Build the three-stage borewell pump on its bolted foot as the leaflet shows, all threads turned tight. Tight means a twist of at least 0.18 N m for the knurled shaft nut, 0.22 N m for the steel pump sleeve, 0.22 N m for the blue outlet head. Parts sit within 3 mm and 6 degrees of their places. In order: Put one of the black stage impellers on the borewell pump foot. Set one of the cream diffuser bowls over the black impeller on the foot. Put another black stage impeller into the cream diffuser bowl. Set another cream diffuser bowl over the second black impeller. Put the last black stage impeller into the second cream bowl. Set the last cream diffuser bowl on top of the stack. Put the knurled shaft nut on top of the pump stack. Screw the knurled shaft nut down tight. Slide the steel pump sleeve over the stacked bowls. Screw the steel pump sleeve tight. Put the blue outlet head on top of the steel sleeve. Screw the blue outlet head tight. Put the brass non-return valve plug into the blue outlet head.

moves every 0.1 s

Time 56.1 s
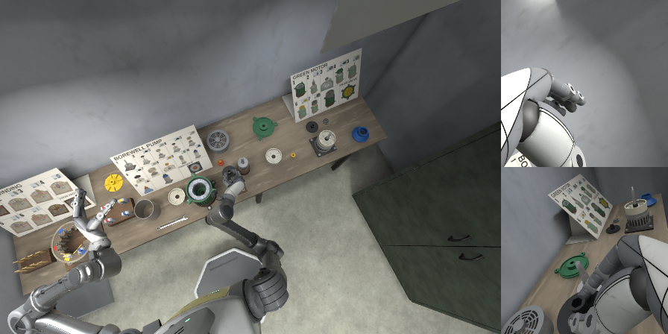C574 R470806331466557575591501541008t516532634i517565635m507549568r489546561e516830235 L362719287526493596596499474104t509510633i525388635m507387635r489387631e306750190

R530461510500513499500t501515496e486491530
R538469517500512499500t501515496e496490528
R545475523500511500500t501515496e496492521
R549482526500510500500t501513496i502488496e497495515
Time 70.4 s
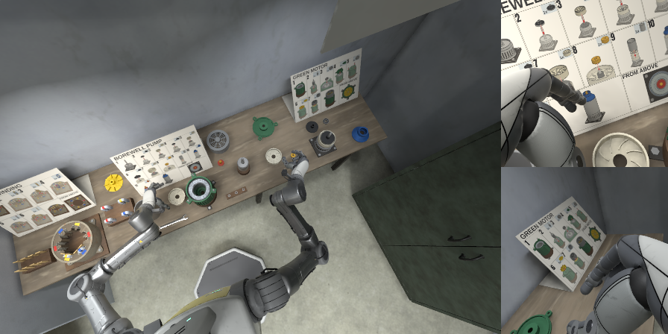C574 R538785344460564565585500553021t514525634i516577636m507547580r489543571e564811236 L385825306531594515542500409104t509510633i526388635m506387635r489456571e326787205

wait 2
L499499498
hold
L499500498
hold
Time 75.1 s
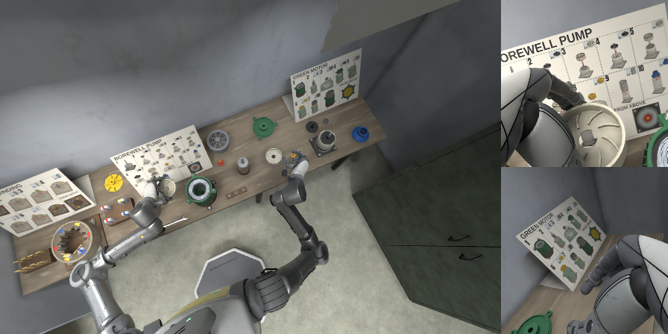C574 R538785344459564565585500553021t514525634i516577636m507547580r489543571e564811236 L395799311530594518550500413084t511499634i526399636m506398635r489454560e331780219

L525466509499497501500t500482500
L535475513500497500500t500482500
L544486516500497500500t500482500
L550493519500497500500t500482500e541495538
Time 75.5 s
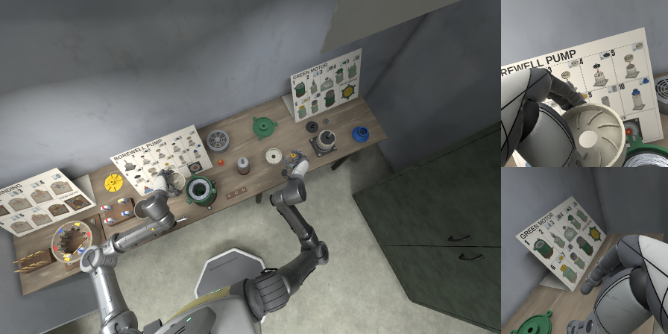C574 R538785344460564565585500553021t514525634i516577636m507547580r489543571e564811236 L411791317529594518554500416084t511499634i526399636m506398635r489454560e341776233

R500498498 L554496520500497500500t500482500i500508500e546493538
L555496521501497500500t500482500e549493535
L556496520501497500500t500482500e551492532
L555496520501497500500t500482500e548483530
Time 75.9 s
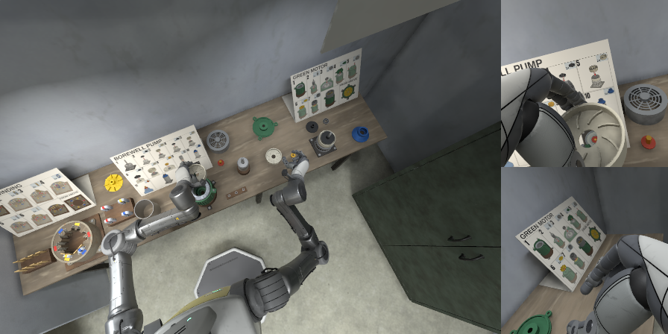C574 R538785344460564565585500553021t514525634i516577636m507547580r489543571e564811236 L434790326528594519557500418083t511499634i526399635m507398635r489454560e361773247

L553495519501497500500t500482500i499507501e541467530
L549494518501497500500t500482500e538463526
L539495515t500482500e535475518
L528496510t500482500e529488511
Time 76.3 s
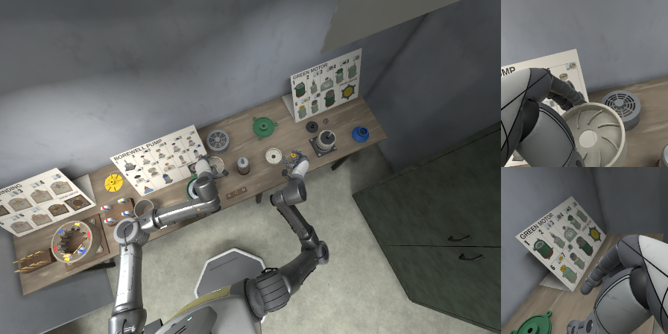C574 R538785344459564565585500553021t514525634i516577636m507547580r489543571e564811236 L453789333527594520560500420084t511499634i526399636m507398635r489454560e378760258

L516497505501499499500t500482501
Lt500482501
Lt500482501
Lt500482500
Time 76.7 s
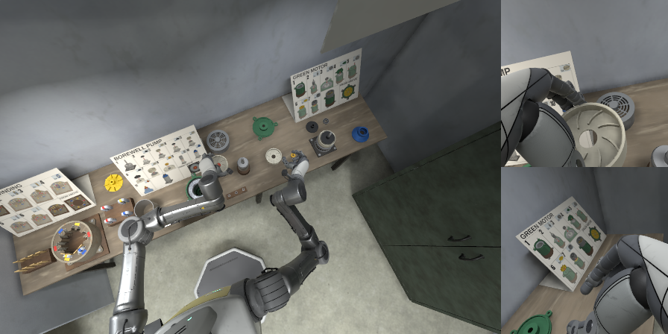C574 R538785344459564565585500553021t514525634i516577636m507547580r489543571e564811236 L456788334527594521561500421084t511499634i526399636m507398635r489454560e382760259

Lt500482500
Lt500482500 B501498499
Lt500482500 B503493496
Lt500482500 B505485492
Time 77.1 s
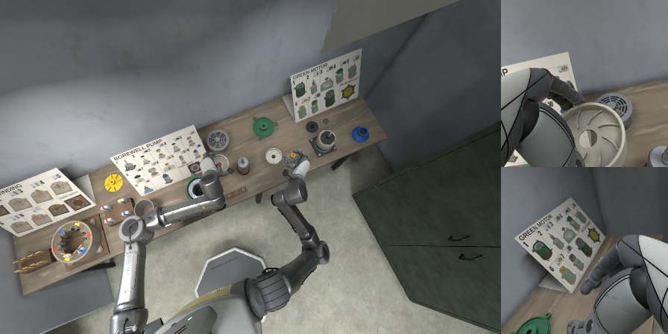C574 R540784344460564566585500552021t514525634i516577636m507547580r489543571e566811236 L458788335528594521560500420084t511499634i526399636m507398635r489454560e383760260

Lt500482500 B508476488
Lt500482500 B511468485
Lt500482500 B514461481
Lt500482500 B516455477
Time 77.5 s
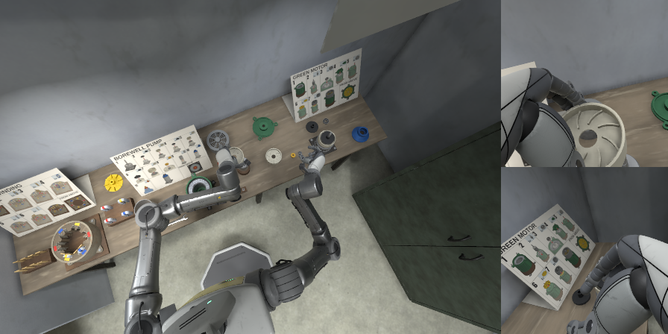C574 R560785350463564567588500548021t514525634i516577636m507547580r489543571e578811240 L478788346529594520556500417084t511499634i526399636m507398635r489454560e397760272

Lt499482500 B517450474
Lt499482500 B519445472
Lt499482500 B520440470
Lt499482500 B521438468
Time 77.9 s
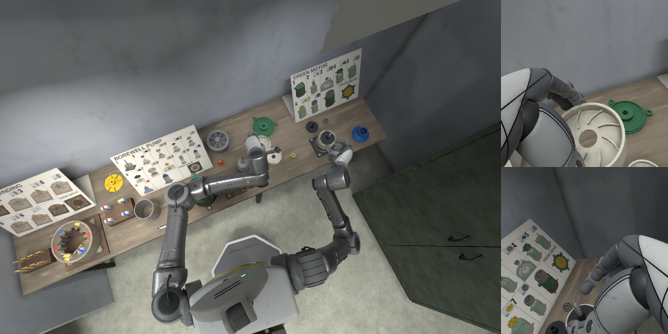C574 R593785357469564570591500541021t514525634i516577636m507547580r489543571e601811246 L511788360530594517549500413084t511499634i526399636m507398635r489454560e424760292

Lt499482500 B521436468
Lt499482500 B522436468
Lt499482500 B521437468
L498498498500500500500t499482500 B521439468
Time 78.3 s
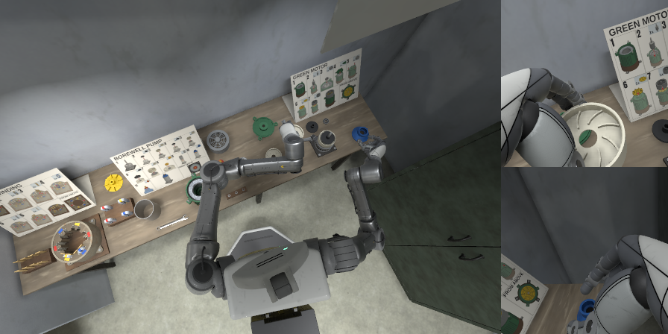C574 R632785363475564573595500532021t514525634i516577636m507547580r489543571e629811251 L550788372531594514541500409084t511499634i526399636m507398635r489454560e456760313

Lt499482500 B519442471
Lt499482500 B518446473
Lt499482500 B517451475
Lt499482500 B515458478
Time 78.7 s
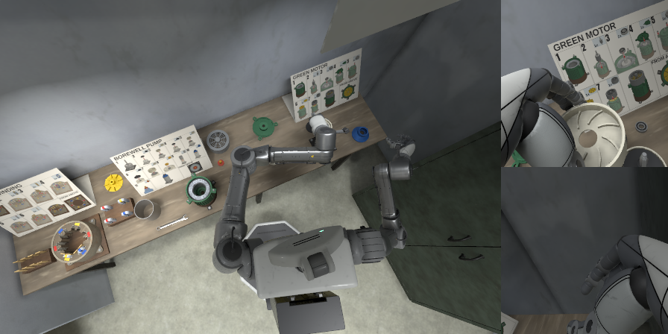C574 R663785364481564574597500525021t514525634i516577636m507547580r489543571e653811253 L583788380532594512534500406084t511499634i526399636m507398635r489454560e486760329

Lt499482500 B512465482
Lt499482500 B510472486
Lt499482500 B507480490
Lt499482500 B504488494
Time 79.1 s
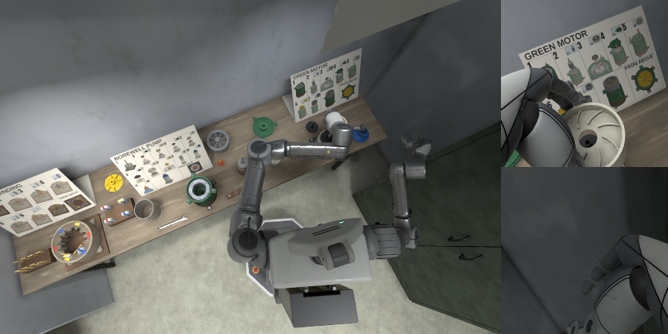C574 R679785364484564575598500521021t514525634i516577636m507547580r489543571e666811253 L598788383532594510530500405084t511499634i526399636m507398635r489454560e502760336

Lt499482500
Lt499482500
Lt499482500
Lt499482500
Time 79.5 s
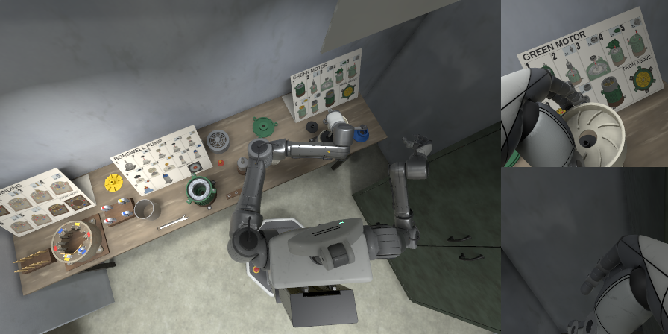C574 R679784363484564575598500521021t514525634i516577636m507547580r489543571e667811253 L598788383533594510530500405084t511499634i526399636m507398635r489454560e504760337

Lt499482500
Lt499482500
Lt499482500
Lt499482500
